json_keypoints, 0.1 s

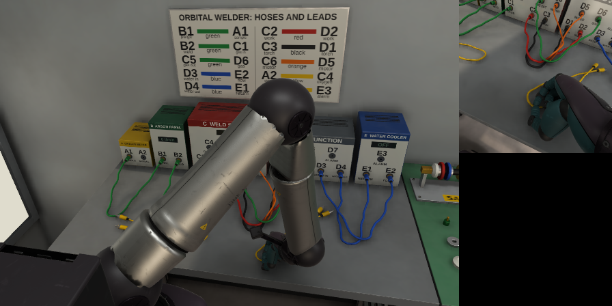R 411 -166 -5, -2 41 -91, 100 5 0, 0, tips 18 38 105, 19 52 106, 7 43 71, -10 40 62, -21 39 57. Base. Camera -269 -260 761, 83 21 -53, 21 -98 -5
{"arm": {"points": [413.2, -214.6, 104.9, 401.0, -166.2, -4.7, 421.0, -165.1, -4.6], "thumb": [17.9, 37.6, 104.9], "index": [19.3, 51.8, 106.4], "middle": [6.7, 43.4, 70.8], "ring": [-9.5, 40.3, 62.3], "little": [-20.8, 38.9, 56.8]}, "base": [0.0, 0.0, 0.000]}

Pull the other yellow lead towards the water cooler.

{"arm": {"points": [413.5, -214.5, 120.8, 401.3, -166.0, 11.3, 421.3, -164.9, 11.3], "thumb": [18.1, 43.2, 102.3], "index": [19.9, 47.2, 104.8], "middle": [6.6, 43.3, 68.4], "ring": [-9.5, 40.3, 59.6], "little": [-20.3, 39.8, 54.8]}}
